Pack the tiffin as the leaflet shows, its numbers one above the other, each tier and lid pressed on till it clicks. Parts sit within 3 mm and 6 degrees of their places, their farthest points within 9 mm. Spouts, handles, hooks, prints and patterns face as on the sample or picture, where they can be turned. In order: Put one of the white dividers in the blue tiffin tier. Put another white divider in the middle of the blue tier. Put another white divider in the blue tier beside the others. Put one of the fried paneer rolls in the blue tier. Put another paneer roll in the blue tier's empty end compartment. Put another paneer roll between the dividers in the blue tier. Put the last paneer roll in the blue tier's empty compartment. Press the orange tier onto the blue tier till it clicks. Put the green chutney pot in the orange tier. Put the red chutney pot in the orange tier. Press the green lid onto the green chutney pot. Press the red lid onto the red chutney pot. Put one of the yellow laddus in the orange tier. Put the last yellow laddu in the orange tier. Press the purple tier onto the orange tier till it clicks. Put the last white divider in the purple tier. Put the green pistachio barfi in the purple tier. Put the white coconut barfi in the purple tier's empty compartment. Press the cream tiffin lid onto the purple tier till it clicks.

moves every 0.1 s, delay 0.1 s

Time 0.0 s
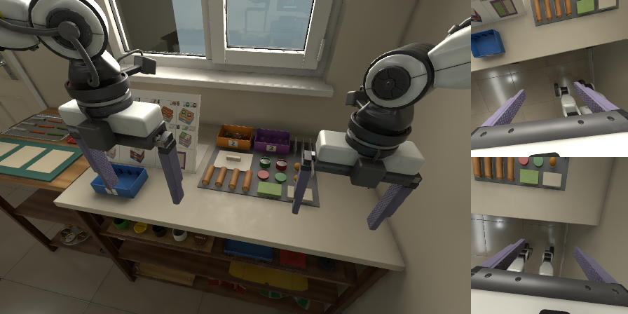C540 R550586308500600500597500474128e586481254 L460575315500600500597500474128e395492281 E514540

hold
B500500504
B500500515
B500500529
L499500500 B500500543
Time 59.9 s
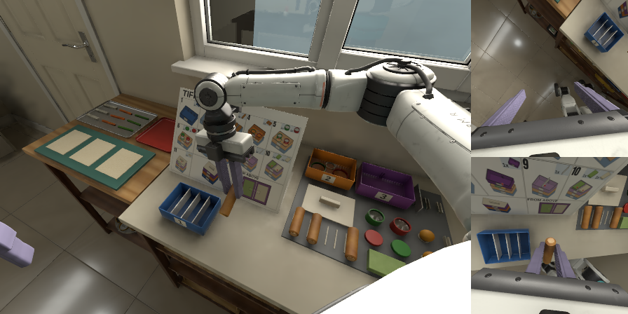C544 R500612333515597481581477447026e564538325 L415573271500600500592500539128e384491204 E476544

R466505505503500496500
R468508505503501496500
R477513504503501497500
R486516503502500499500
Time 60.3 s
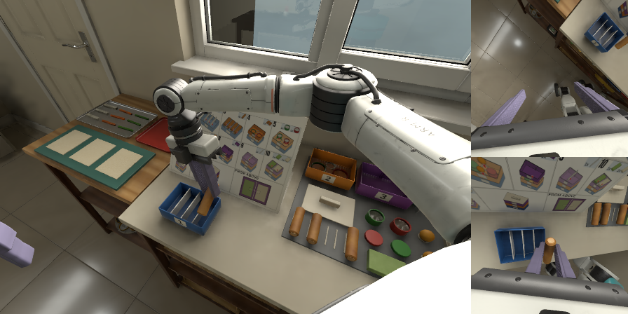C544 R485616335523596485579473445026e541540323 L415573271500600500592500539128e385491204 E476544

R494511501
Re496498499
R500500501501500500500
R500499501
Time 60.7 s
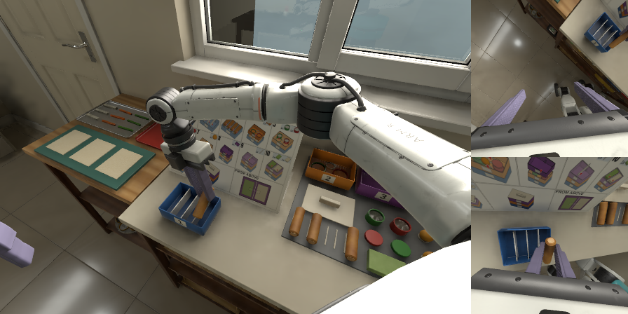C544 R483619335523596486579473445026e539541323 L415573271500600500592500539128e384491204 E476544

R500500500
R501506501
R501513501
R500517500
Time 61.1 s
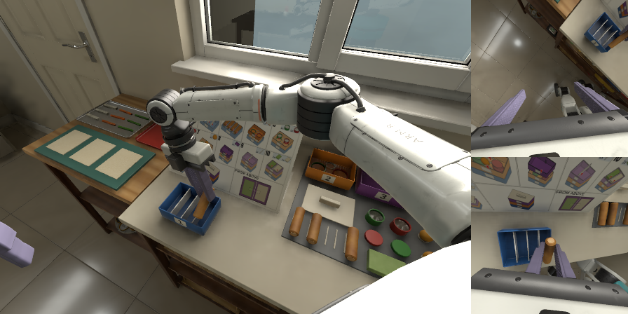C544 R484621336523596487579473444026e538543323 L415573271500600500592500539128e384491204 E476544

R500518498e494506499
R499518498
R498517497500499500500
R499514498
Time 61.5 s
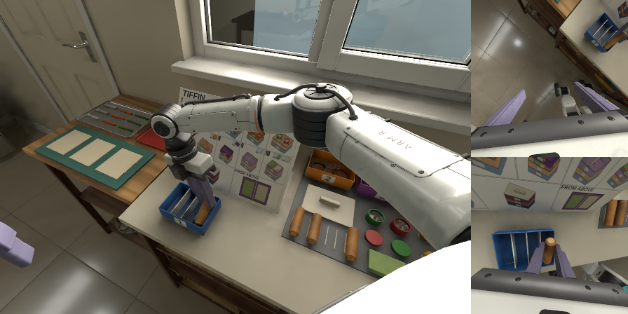C544 R483629335523596486579473445026e537546322 L415573271500600500592500539128e384491204 E476544

R500509499500500500511
R500504500
hold
hold
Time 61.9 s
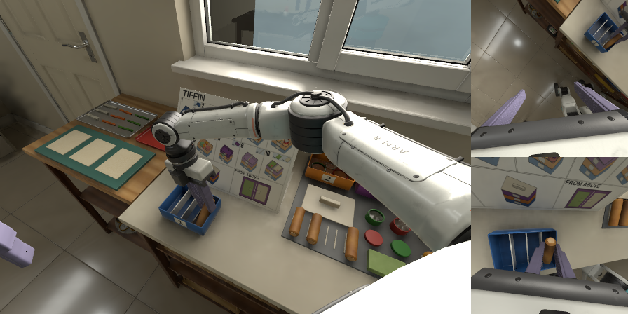C544 R483632335524596486579473445037e536548321 L415573271500600500592500539128e384491204 E476544

hold
hold
R500495500501499502463
R500492500502498504500
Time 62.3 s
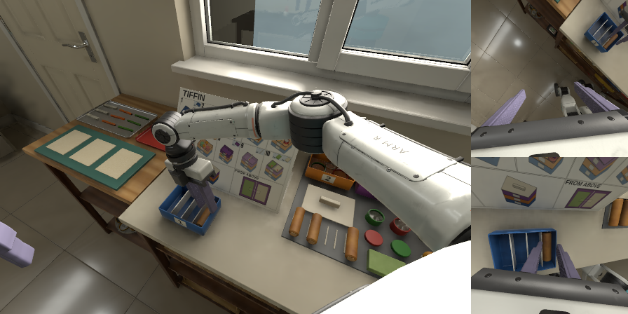C544 R483631335522597487580474445037e538547322 L415573271500600500592500539128e385491204 E476544

R500494501504495508500
R500498500505492512500
R500500499506492514500
R499500499506492513500
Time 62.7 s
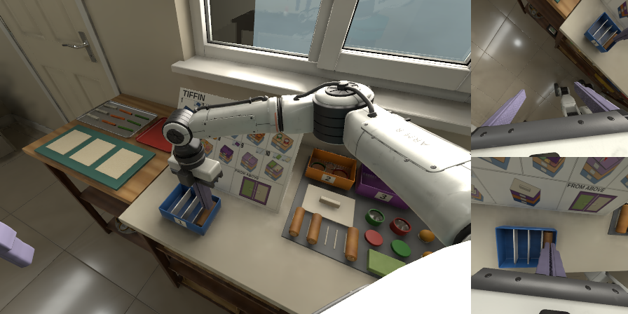C544 R483630335507600497588492452000e550545325 L415573271500600500592500539128e384491204 E476544

R499500499503495508500
hold
hold
hold
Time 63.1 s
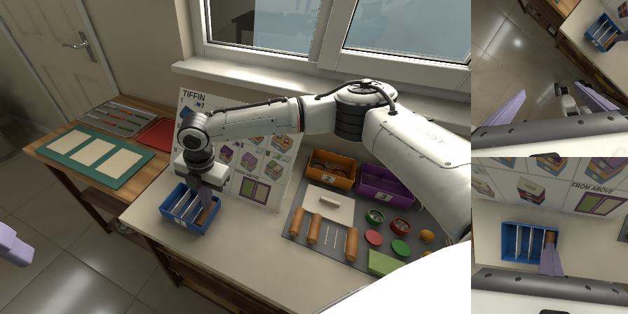C544 R483630335500600500590500456000e555545325 L415573271500600500592500539128e384491204 E476544

R501506500
R501511500
R500512500
R500510500
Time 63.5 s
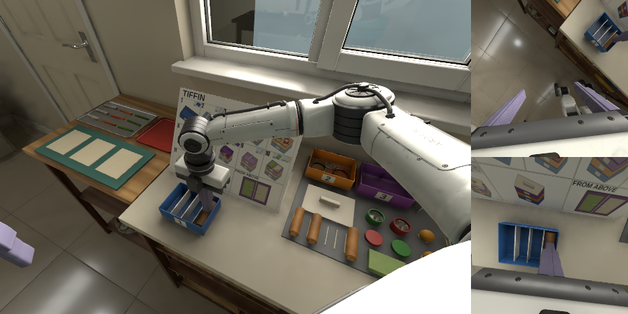C544 R483633335500600500590500456000e555547325 L415573271500600500592500539128e384491204 E476544

R500508500
R500505500
hold
R500502500
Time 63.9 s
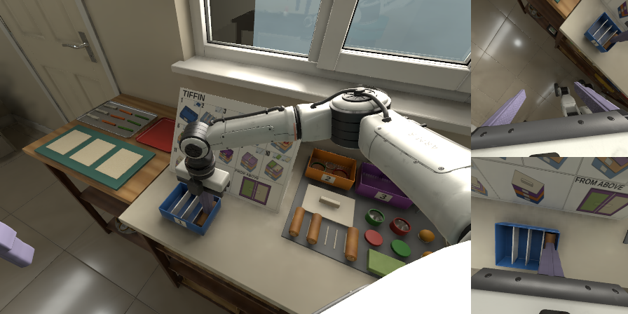C544 R483635335500600500590500456000e555548325 L415573271500600500592500539128e384491204 E476544

R499501499
R499501498
R499501497
R498501496
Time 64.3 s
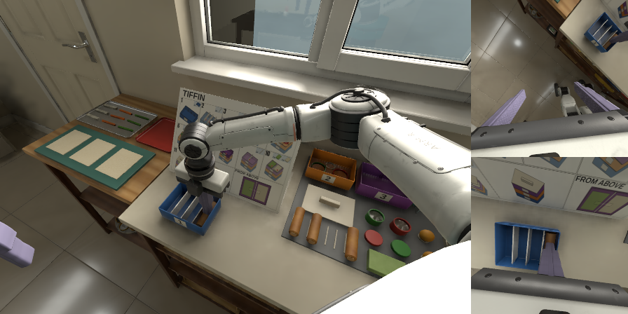C544 R483636334500600500590500456000e554548324 L415573271500600500592500539128e384491204 E476544

R498501496e498498500
R499501497e499498500
Re500499500
R500499499
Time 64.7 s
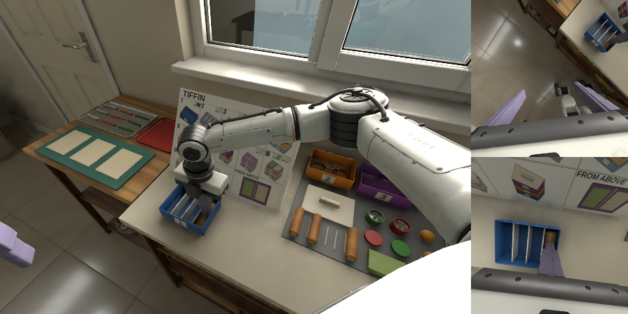C544 R482636333500600500590500456000e554548324 L415573271500600500592500539128e384491204 E476544

R500494499
R500488501500500500540
R502485505
R504486508
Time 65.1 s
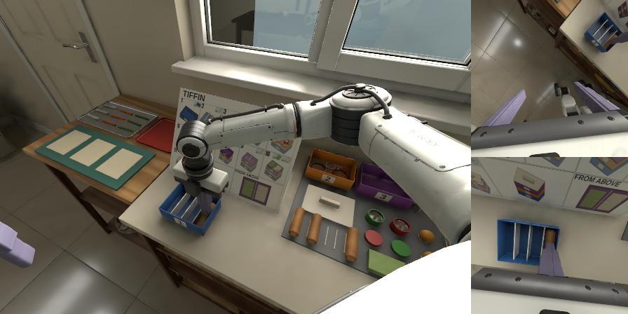C544 R482632334500600500590500456000e555546325 L415573271500600500592500539128e384491204 E476544

R506490513
R508495517
R507497515
R504498510
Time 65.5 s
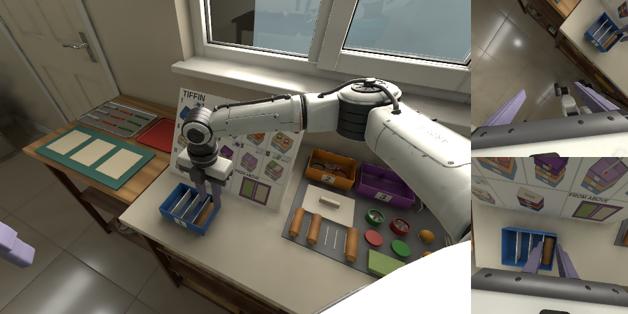C544 R485629339500600500590500456040e557545325 L415573271500600500592500539128e384491204 E476544

hold
R500500501
hold
hold
R497501493500500500460
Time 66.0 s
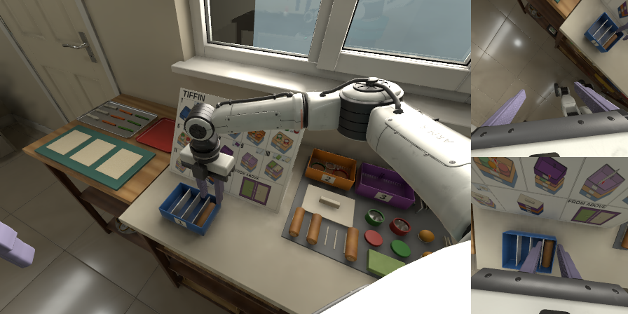C544 R486628341500600500590500456040e557545325 L415573271500600500592500539128e384491204 E476544

R493502486
R491503483
R492503483e493498500
R494502485
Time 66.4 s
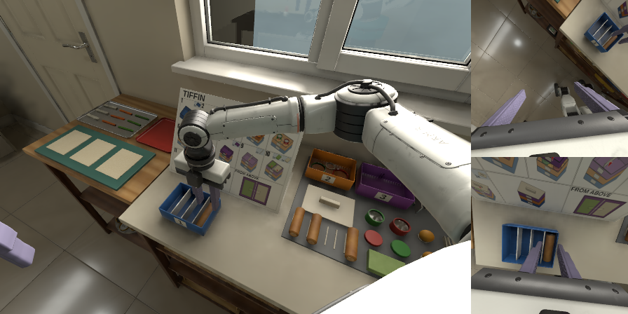C544 R483629335500600500590500456030e556545325 L415573271500600500592500539128e384491204 E476544

R495501489
R497501494
hold
hold
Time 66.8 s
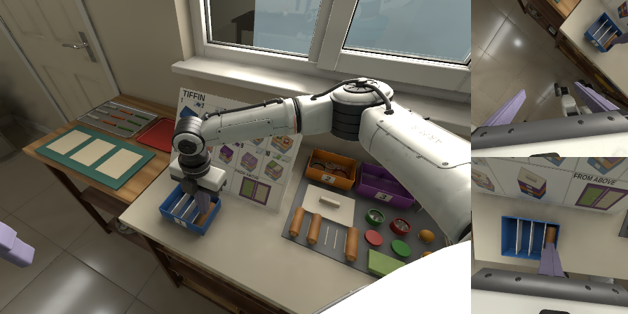C544 R481630331500600500590500456000e554545325 L415573271500600500592500539128e384491204 E476544

R500506500
R500511500
R500512500
R500511501
